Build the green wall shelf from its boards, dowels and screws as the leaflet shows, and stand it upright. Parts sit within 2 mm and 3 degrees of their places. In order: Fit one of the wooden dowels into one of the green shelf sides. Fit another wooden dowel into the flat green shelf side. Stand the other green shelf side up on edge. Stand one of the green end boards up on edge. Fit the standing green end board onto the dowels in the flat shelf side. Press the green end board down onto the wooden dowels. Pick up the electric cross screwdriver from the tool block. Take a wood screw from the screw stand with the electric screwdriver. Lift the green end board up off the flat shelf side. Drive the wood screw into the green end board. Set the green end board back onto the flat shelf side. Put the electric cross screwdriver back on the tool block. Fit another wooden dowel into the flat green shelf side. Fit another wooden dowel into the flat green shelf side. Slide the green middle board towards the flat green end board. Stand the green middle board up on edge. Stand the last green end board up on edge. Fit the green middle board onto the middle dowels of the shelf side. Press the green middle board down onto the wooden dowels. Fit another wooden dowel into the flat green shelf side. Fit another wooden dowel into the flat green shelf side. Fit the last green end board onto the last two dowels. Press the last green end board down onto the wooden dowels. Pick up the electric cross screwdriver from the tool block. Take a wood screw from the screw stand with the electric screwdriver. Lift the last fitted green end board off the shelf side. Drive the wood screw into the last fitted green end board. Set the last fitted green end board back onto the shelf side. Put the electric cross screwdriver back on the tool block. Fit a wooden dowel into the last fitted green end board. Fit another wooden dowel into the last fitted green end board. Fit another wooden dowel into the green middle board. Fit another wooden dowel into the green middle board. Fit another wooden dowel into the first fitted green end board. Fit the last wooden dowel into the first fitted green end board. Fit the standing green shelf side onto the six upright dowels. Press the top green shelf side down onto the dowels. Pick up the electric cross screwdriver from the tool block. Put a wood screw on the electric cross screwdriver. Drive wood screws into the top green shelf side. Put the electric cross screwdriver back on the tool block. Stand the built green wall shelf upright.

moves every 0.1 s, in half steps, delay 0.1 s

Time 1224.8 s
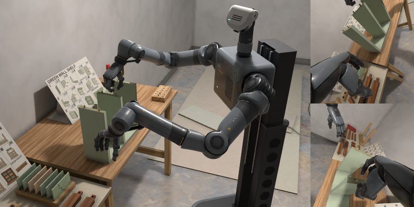C529 R451689632500600500424500435013t518524614i525563609m506544575r487540567e530679705 L450712534484598487556498417070t517497624i527410625m506410625r484410621e553687506

R542492601500510500500t499505495
R540492597500510500500
R541492593501510498500 L501502496
R543494594501510498500
R543498597501510498500 L503500499
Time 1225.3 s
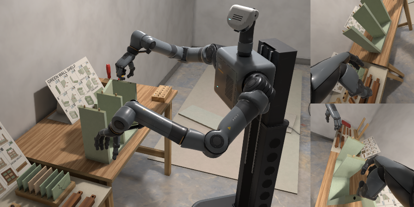C529 R463686658499600500418499443008t517529608i525563609m506544575r487540567e550679719 L449712535484598487556498417070t517497624i527410625m506410625r484410621e553687507

R543506597499510497500
R540516595501510498500
R537530592501510498500
R538538591501510498500
R537546588501510498500
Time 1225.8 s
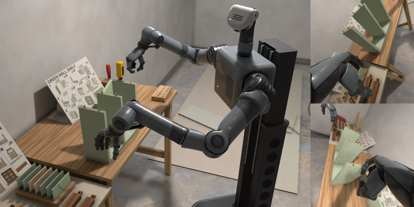C529 R475690684499600499413499451008t517529608i525563609m506544575r487540567e570687722 L450712535484598487556498417070t517497624i527410625m506410625r484410621e553687506

R537554585501512498500
R534562581501512498500
R532566577501510498500
R530572573501510498500
R530576571500510500500
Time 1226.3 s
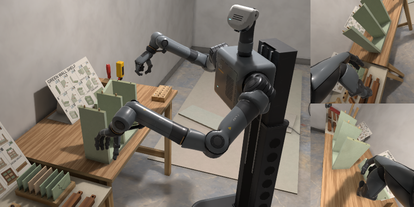C529 R485706705500600500408500460008t517529608i525563609m506544575r487540567e587696718 L450712535484598487556498417070t517497624i527410625m506410625r484410621e553687506

R529578568500510500500
R529578568500510500500
R529578568503512499500
R527578567503512499500
R527578567500510500500
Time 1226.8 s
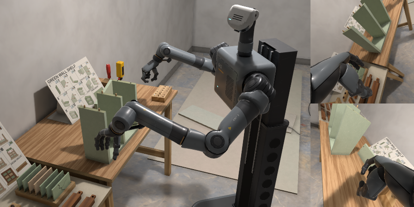C529 R493727724500600500405500470008t517529608i525563609m506544575r487540567e599701713 L450712535484598487556498417070t517497624i527410625m506410625r484410621e553687506

R529578568500510500500
R529578568500512500500
R528578565500512500500
R528574562502510501500
R524566557502508501500
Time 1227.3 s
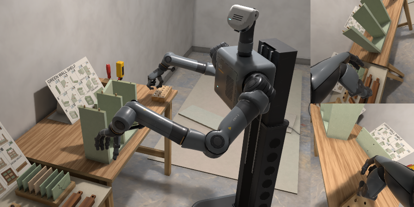C529 R501748742500600499402500479008t517529608i525563609m506544575r487540567e602704709 L450712535484598487556498417070t517497624i527410625m506410625r484410621e553687506

R517552546500506500500
R514538533501506498500
R508520517
hold
R500498500502500501500
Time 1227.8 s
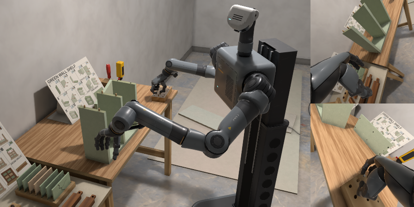C529 R505759751501600500401500484008t517529608i525563609m506544575r487540567e601705708 L450712535484598487556498417070t517497624i527410625m506410625r484410621e553687506

hold
R500500500
R499510497
R499518497
R499522497
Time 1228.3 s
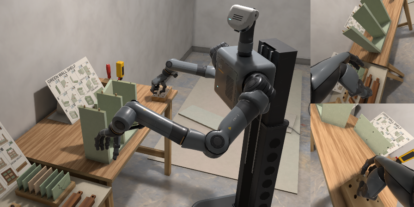C529 R505760751500600500401500484008t517529608i525563609m506544575r487540567e601706708 L450712535484598487556498417070t517497624i527410625m506410625r484410621e553687506

R501520498
R500512500
R500504500
hold
Ri500498501
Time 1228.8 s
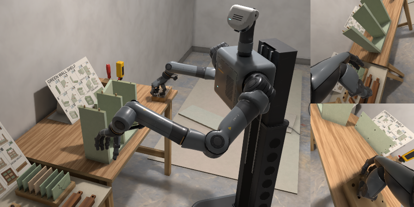C529 R505763750500600500401500484007t517529608i525563609m506544575r487540567e601706707 L450712535484598487556498417070t517497624i527410625m506410625r484410621e553687506

Rt500503500i499496501
Ri499495500
Rt500503500i499494500
Rt500503500i499494500
Rt500503500i499495500
Rt500503500i499494500
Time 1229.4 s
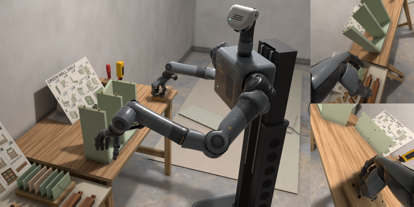C529 R505763750500600500401500484000t517533608i525555610m506544575r487540567e601706707 L450712535484598487556498417070t517497624i527410625m506410625r484410621e553687506

Rt500500499i500499499
Rt501503498i500496497m500500499r500500499
Rt502507496i500494495m500500497r500500497
Rt502509496i500492495
Rm500500497r500500497
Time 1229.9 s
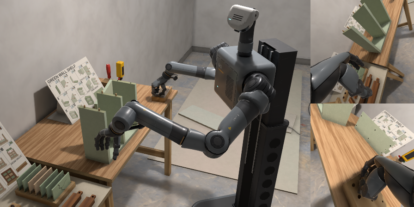C529 R505763750500600500401500484000t517534607i524553609m506544573r487540565e601706707 L450712535484598487556498417070t517497624i527410625m506410625r484410621e553687506

Rt501509497i499491495m500500497r500500497
Rm500500497r500500497
Rm500500497r500500497
R502498501t502510495i499489493m500500497r500500497
R502492501t503512494i499487491m500500497 L500500500
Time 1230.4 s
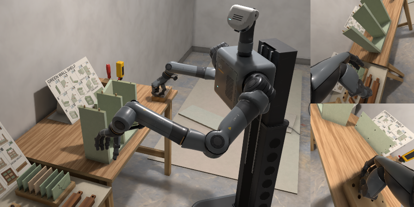C529 R505763750500600500401500484000t516535607i524553609m506544569r487540560e601706707 L450712535484598487556498417070t517497624i527410625m506410625r484410621e553687506

R500484500m500500497r500501498
R500480500t504513494i499486491m500500497r500501498
R500478500m500500497
R500470500
R499464497m500501499r500501499
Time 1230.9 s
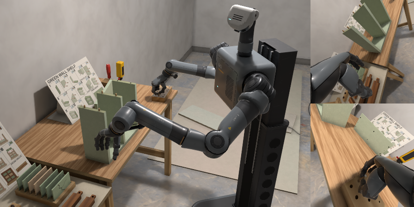C529 R505759750500600500401500484000t516535608i524553610m506544564r487541557e602705708 L450712535484598487556498417070t517497624i527410625m506410625r484410621e553687507

R492460487
R484458474
R470452455
R458448438500498500500
R452444429
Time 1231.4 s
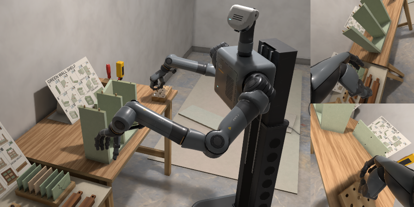C529 R500747743500600500401500484000t516535608i524553610m506545563r486542557e601704710 L450712535484598487556498417070t517497624i527410625m506410625r484410621e553687507

R450442428500498500500
R448440426
R450440428497498501500
R450440428
R449440425500498500500
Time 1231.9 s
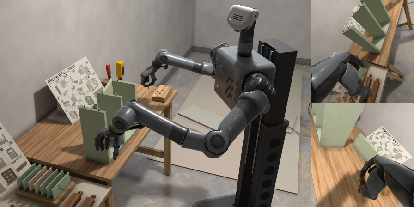C529 R486731724500600500402500482000t516535608i524553610m506545563r486542557e592703712 L450712535484598487556498417070t517497624i527410625m506410625r484410621e553687507

R449438425
R450440428500498500500
R450442428
R450440428
R450440428499498502500
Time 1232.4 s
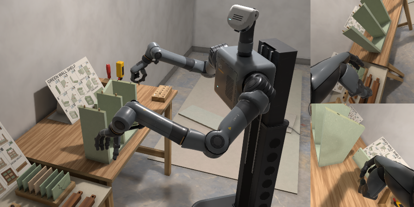C529 R471715704500600500402500481000t516535608i524553610m506545563r486542557e575699716 L450712535484598487556498417070t517497624i527410625m506410625r484410621e553687507

R451440426
R451440426
R450438428500498500500
R450440428
R452442429
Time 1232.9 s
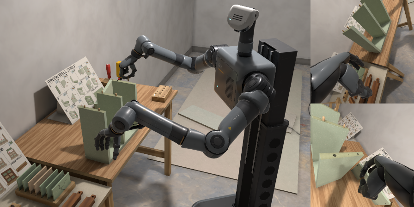C529 R457699685501600500402501479000t516535608i524553610m506545563r486542557e553691715 L450712535484598487556498417070t517497624i527410625m506410625r484410621e553687507

R456448437
R463458448
R478486468499498502500
R490510486
R498514496
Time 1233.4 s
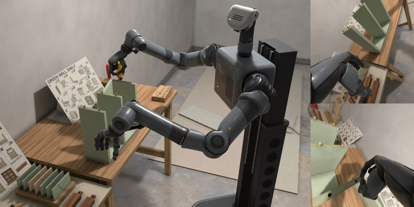C529 R447690671501600500402501478000t516535608i524553610m506545563r486542557e541687710 L450712535484598487556498417070t517497624i527410625m506410625r484410621e553687506

Ri499486489r500501500
hold
hold
R500508500t505514493i499485489
R497514501t505515493
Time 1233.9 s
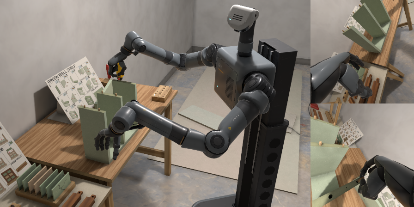C529 R447691671500600500402500478000t516535608i524553610m506545563r486543557e542687710 L450712535484598487556498417070t517497624i527410625m506410625r484410621e553687507

R496512502t505515492i499484488
R499508502
R500510500
R500510500
R500510500
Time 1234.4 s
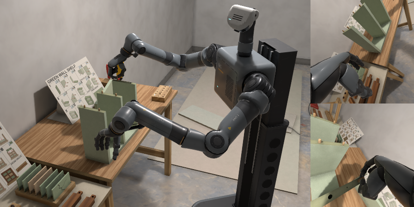C529 R447694671500600500402500478000t516535608i524552609m506545563r486543557e542688710 L450712535484598487556498417070t517497624i527410625m506410625r484410621e553687507

R500512500
R500512500
R500510500501500498500
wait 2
R500504500t502508497i499492495
R500502500t500501500i500499500
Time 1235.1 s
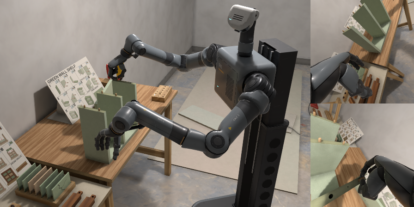C529 R447695671499600500402499478000t516535607i524552609m506545563r486543557e543689710 L450712535484598487556498417070t517497624i527410625m506410625r484410621e553687507

R500500500t500499500i500501500
R500498500t500498500i500502500
R497484498t500498500i500503500
R493470496t500497500i500503500
R487480494t501493500i501509500m500499504r500498504
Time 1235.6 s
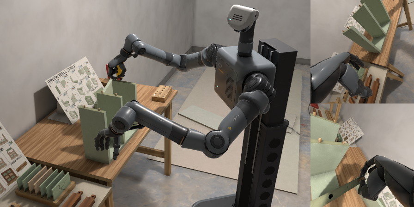C529 R446692671500600500402500478001t516532608i525555609m506545563r486543557e541687710 L450712535484598487556498417070t517497624i527410625m506410625r484410621e553687507

R486500493t501495500m500498507r500497506
R489516495t501499500m500498507r500498507
R496524499t501502500m500500506r500499506
R500534500t501503501m500501505r500500504
R497544501
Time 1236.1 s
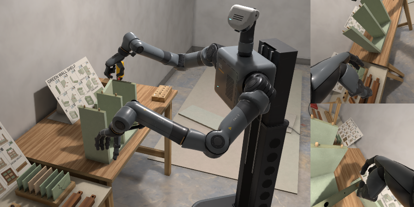C529 R444692670499600500402499478007t517529606i525563609m506543572r487540565e540687709 L450712535484598487556498417070t517497624i527410625m506410625r484410621e553687507

R496548499m500500502r500500501
R494550498r500500501
R492548497 L493506500
hold
Rt501498506
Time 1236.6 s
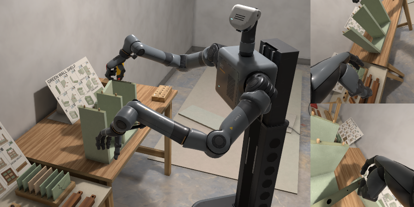C529 R445695670498600500402499478005t517532603i525563609m506544575r487540567e541688709 L451712535484598487556499417070t517497624i527410625m506410625r484410621e553687507

Rt501497507
Rt501497508
R494546498t501496509
R496550499
R496550499
Rt502494509
hold
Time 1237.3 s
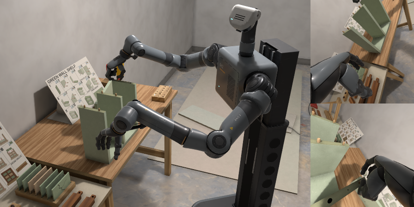C529 R445695670498600500402498478004t517533604i525563609m506544575r487540567e541689709 L451712535484598487556499417070t517497624i527410625m506410625r484410621e553687506

R493548500t502492509 L489506502
R493544500
R492526497t502491509
R493502500t502490510
R503478514499502497500t502490509
R520462531t501491506
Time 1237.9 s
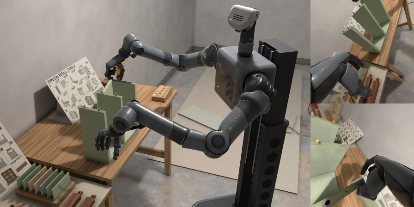C529 R444693671501600500402501478010t519527612i525563609m506544575r487540567e540687709 L449713535484598487556498417070t517497624i527410625m506410625r484410621e553687506

R542474555501506503500t499497501
R557502577501508503500t498504495 L503496502
R561534585500508500500t498506494
R555552583499508497500t499505495 L498500503
R551562578499508497500
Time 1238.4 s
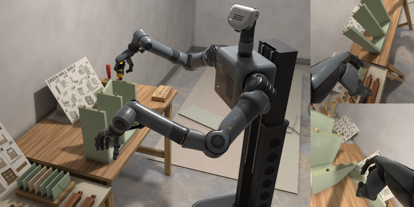C529 R459696690500600500401500485009t517528609i525563609m506544575r487540567e557691716 L450712535484598487556498417070t517497624i527410625m506410625r484410621e553687507

R550562572501508498500 L501502498
R553564572501508498500
R553564575500508500500
R552566576500508500500
R551568575501508498500
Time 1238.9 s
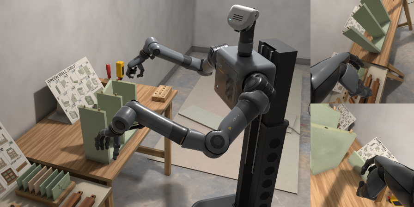C529 R473713710499600499400499493008t517529608i525563609m506544575r487540567e579700716 L450712535484598487556498417070t517497624i527410625m506410625r484410621e553687507

R552568574501508498500
R552566574500508500500
R552566574500510500500 L501500498
R552566574501510498500
R551566575501508498500
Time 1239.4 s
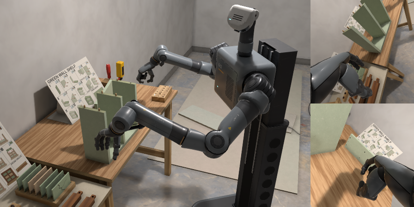C529 R488730730500600500400500501008t517529608i525563609m506544575r487540567e595704711 L450712535484598487556498417070t517497624i527410625m506410625r484410621e553687506

R551568575500508500500
R552566574500508500500
R552564574500508500500
R550562570502508501500
R546558565502508501500
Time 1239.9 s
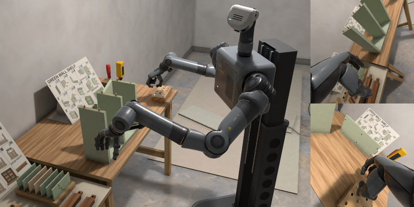C529 R502748749500600500400500508008t517529608i525563609m506544575r487540567e604705707 L450712535484598487556498417070t517497624i527410625m506410625r484410621e553687506

R536546553500506500500
R525532538501504498500
R512516518
R504504505
hold
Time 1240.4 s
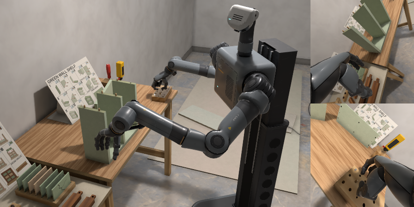C529 R508755758500600500401500512008t517529608i525563609m506544575r487540567e605705707 L450712535484598487556498417070t517497624i527410625m506410625r484410621e553687506

hold
R501514498
R501526498500502500500
R498528499
R498524499
R500522500
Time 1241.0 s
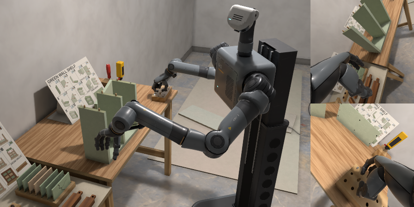C529 R508760758500600500401500512008t517529608i525563609m506544575r487540567e604707706 L450712535484598487556498417070t517497624i527410625m506410625r484410621e553687506

R503520499
R500510500
hold
R500500500t500499499i500499499
Rt500502498i499496498m500500499r500500498
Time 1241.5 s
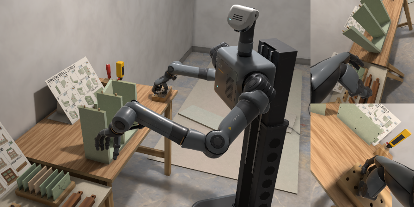C529 R508764758500600500401500512008t517529608i525563609m506544575r487540567e603707705 L450712535484598487556498417070t517497624i527410625m506410625r484410621e553687506

Rt500500499i500498500m500500501r500499500
Rt500503501i500496501r500500501
Rt500503501i500496501m500500501r500500501
Ri500495500
Rt500504500i500495500
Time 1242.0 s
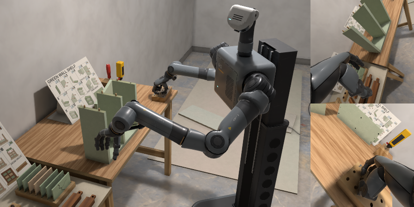C529 R508764758500600500401500512002t517532608i525558609m506544575r487540567e603707705 L450712535484598487556498417070t517497624i527410625m506410625r484410621e553687506

Rt500504500i500495500
Ri500495500
Rt500500499i500498499
Rt501504497i500496496m500500497r500500498
Rt501507496i499493495r500500497
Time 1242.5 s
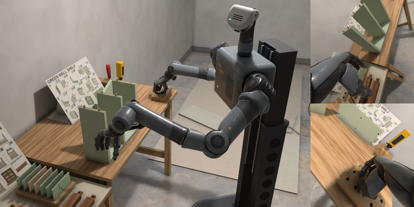C529 R508763758500600500401500512000t517534608i525554609m506544575r487540567e603707705 L450712535484598487556498417070t517497624i527410625m506410625r484410621e553687506

Rt501508496i499493495m500500497
Rt501509497i499491496m500500497r500500497
Rt502508497m500500497r500500497
Ri499491495m500500497
Rm500500497r500500497
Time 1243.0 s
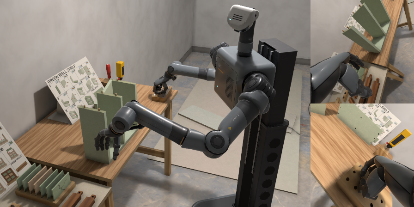C529 R508763758500600500401500512000t516535607i524553609m506544570r487540562e603707705 L450712535484598487556498417070t517497624i527410625m506410625r484410621e553687506

Rm500500497
hold
Rt502509496i499491494m500500497r500501497
R500494500t503512494i499488491m500500497
R500484500
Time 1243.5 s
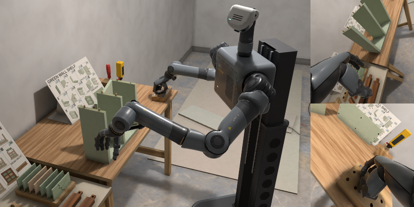C529 R508763758500600500401500512000t516535607i524553609m506544566r487541558e603707705 L450712535484598487556498417070t517497624i527410625m506410625r484410621e553687506

R500478500t504514494i499486491m500501498r500501499
R500478500
R502472501
R501462498
R495458487
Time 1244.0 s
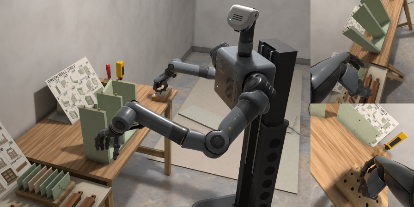C529 R509757758500600500401500513000t516536608i524553610m506545563r487542557e605705707 L450712535484598487556498417070t517497624i527410625m506410625r484410621e553687506

R487458469
R478454447
R472448428
R467444417
R463442415e487510494
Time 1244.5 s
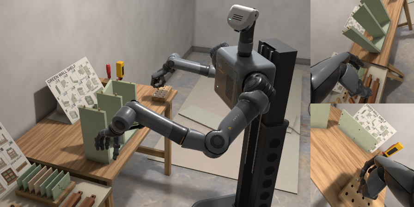C529 R503744745500600500401500513000t516536608i524553610m506545563r487542557e606705706 L450712535484598487556498417070t517497624i527410625m506410625r484410621e553687506

R463442415
R463440415
R464440413
R464440413
R464440413
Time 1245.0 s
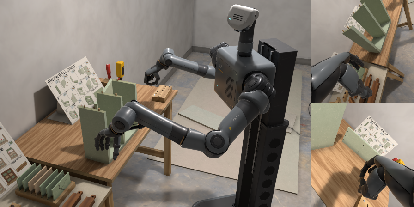C529 R492728722500600500401500513000t516536608i524553610m506545563r487542557e599707707 L450712535484598487556498417070t517497624i527410625m506410625r484410621e553687506

R463442415
R465442416
R465440416
R463440415
R464440413500500500500
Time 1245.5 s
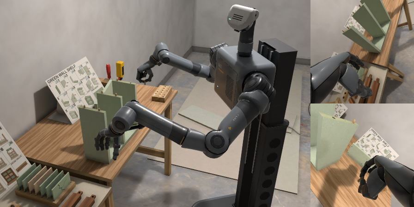C529 R482712699500600500401500512000t516536608i524553610m506545563r487542557e581706711 L450712535484598487556498417070t517497624i527410625m506410625r484410621e553687506

R466440414
R465440416
R465440416
R465440416499500502500
R468446423
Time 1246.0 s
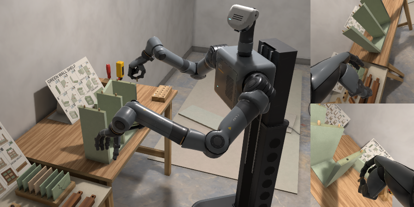C529 R472696676500600500401500512000t516536608i524553610m506545563r487542557e556699710 L450712535484598487556498417070t517497624i527410625m506410625r484410621e553687506

R472456435e427464487
R481480456e462466503
R492506480e493480510
R499514494e507494507
hold
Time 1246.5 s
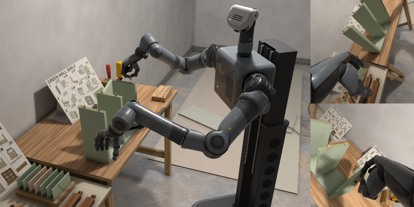C529 R466690664500600500401500512000t516536608i524553610m506545563r487542557e547692710 L450712535484598487556498417070t517497624i527410625m506410625r484410621e553687506

L500500500
hold
R500500500t505514493i499485489r500501500
R500506500t505515492i499485488
R497512501
